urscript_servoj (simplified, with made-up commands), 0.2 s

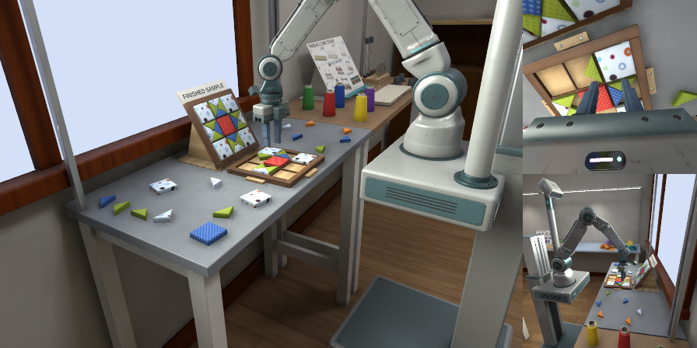R joints -2 30 22 115 -17 38 45, 486 157 904, 0 0 -100, -17 -98 0, 35. Torso joints 516. Base. Camera -170 1061 1300, 56 -72 -41, -80 -60 -4
servoj([-0.0418, 0.5197, 0.3816, 2.0043, -0.2963, 0.6691, 0.7865])
rq_move(174)
set_torso([0.516])
set_base([0.000, 0.000, 0.0000])

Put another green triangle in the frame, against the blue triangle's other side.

servoj([0.0056, 0.4301, 0.3311, 2.1355, -0.2357, 0.6110, 1.0090])
rq_move(156)
set_base([0.000, 0.000, -0.0001])
